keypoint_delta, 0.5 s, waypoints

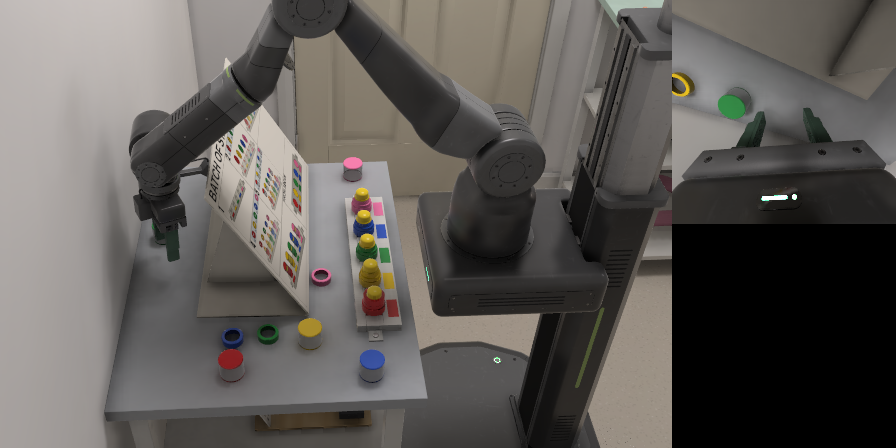R -301 959 1043, -4 100 -3, 49 -1 -87, 54. Base. Camera 1013, 0 66 75, 100 0 0

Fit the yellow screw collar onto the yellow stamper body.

R502488600456493464479493479 B500500500
